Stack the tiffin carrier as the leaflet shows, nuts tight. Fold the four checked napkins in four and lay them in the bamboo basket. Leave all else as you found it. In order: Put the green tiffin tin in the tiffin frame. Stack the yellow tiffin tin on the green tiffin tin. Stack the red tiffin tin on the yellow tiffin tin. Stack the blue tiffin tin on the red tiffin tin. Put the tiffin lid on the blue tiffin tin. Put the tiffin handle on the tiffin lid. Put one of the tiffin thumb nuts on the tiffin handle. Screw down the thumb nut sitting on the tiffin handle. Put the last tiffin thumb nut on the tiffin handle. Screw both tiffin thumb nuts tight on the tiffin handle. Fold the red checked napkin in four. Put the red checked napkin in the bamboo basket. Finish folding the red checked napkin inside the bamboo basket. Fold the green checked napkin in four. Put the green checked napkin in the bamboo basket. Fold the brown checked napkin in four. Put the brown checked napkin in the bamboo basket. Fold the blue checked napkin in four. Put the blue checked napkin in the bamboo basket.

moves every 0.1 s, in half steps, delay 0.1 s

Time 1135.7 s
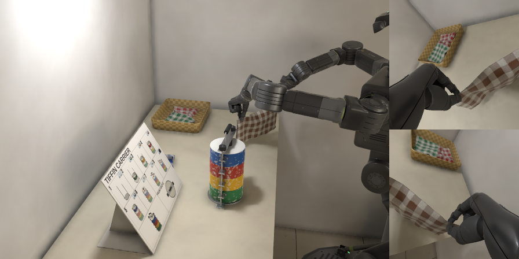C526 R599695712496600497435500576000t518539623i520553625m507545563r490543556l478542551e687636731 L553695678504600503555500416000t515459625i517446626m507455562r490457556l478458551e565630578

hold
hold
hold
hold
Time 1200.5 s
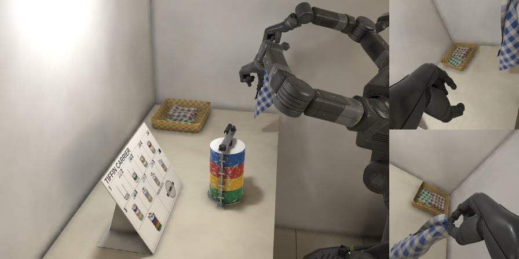C526 R585627720481598508410479538000t516539623i520553624m506545563r489543556l478542551e690608723 L559645647513597522565509425013t515474624i516434624m507457573r490460565l479461559e573614541

R485490503502480501500 L479512560512488489500i499493501l500500501e489496548
R483490505499480502500 L480512559512490489500
R483490505500480500500 L480516559514492489500
R483492505500480500500 L480518559516494487500
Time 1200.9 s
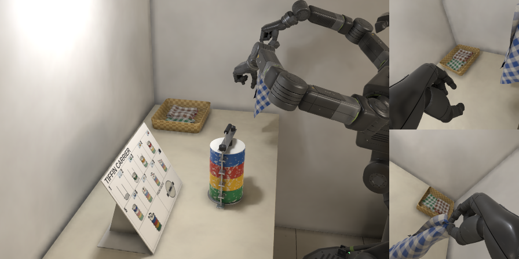C526 R581626721480598505405479525000t516539623i520553624m506545563r489543556l478542551e687609723 L554648659519593530571508430020t515478624i515429625m506457574r490460566l478461560e570614550

R483490505502480501500 L480522559516496487500
R483490505499480502500 L483524559516496487500
R483490505500480500500 L484528557516496487500
R483490505500480500500e475502490 L486530558516494487500
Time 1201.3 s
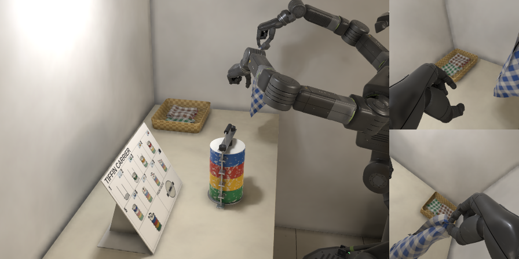C526 R577624722479598502403479512000t516539623i520553624m506545563r489543556l478542551e682611722 L551653672526588540574509433021t515478624i515429625m506457574r490460566l478461560e568620559

R485490503502480501500 L486532558516494487500
R485490503502480501500 L486534558514494489500
R486492504500480500500 L487534554514496489500e496526546
R487492503500484500500 L492528545513496490500e497526539
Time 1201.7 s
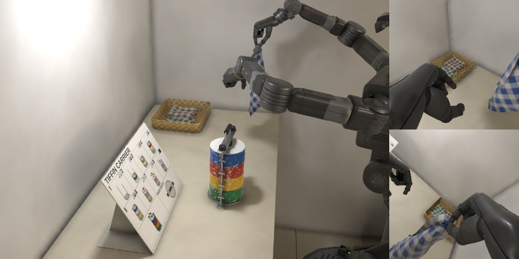C526 R574623723479598500402479499000t516539623i520553624m506545563r489543556l478542551e677612720 L547659684532581550577508437021t515478624i515429625m506457574r490460566l478461560e566625568

R492494504499488502500 L495520532511496493500e497522529
L497508516505498497500e499514517
R501494498
hold
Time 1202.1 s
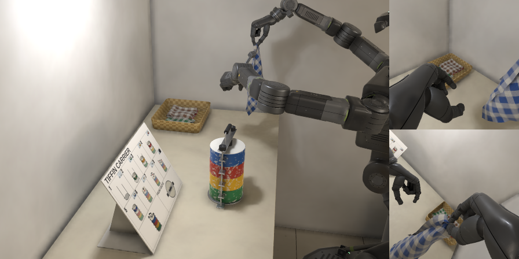C526 R572622724479598498403479492000t516539623i520553624m506545563r489543556l478542551e675612719 L546663690535576555578508438021t515478624i515429625m506457574r490460566l478461560e566628571

hold
hold
hold
hold
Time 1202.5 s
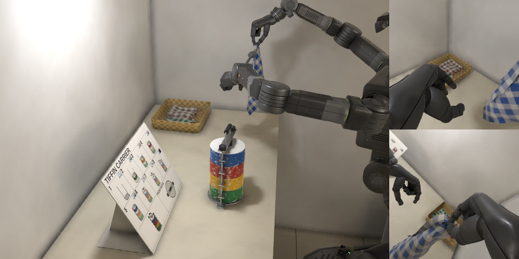C526 R572622724479598498403479492000t516539623i520553624m506545563r489543556l478542551e675612719 L546663690535576555578508438021t515478624i515429625m506457574r490460566l478461560e566628571

hold
hold
hold
hold
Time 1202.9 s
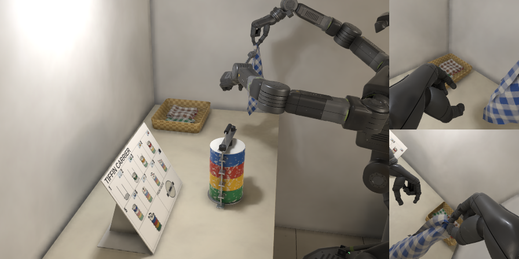C526 R572622724479598498403479492000t516539623i520553624m506545563r489543556l478542551e675612719 L546663690535576555578508438021t515478624i515429625m506457574r490460566l478461560e566628571

L500498497
hold
hold
hold
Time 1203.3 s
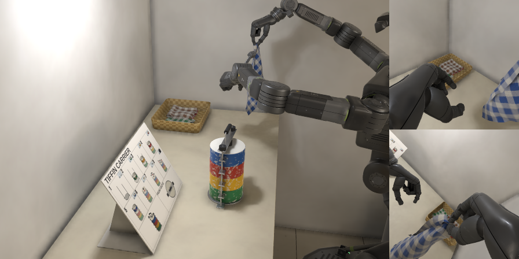C526 R572622724479598498403479492000t516539623i520553624m506545563r489543556l478542551e675612719 L546663690535576555578508438021t515478624i515429625m506457574r490460566l478461560e566628571

hold
hold
hold
hold
R503498500500502500500 L509492502504494498500t500496500i500505500
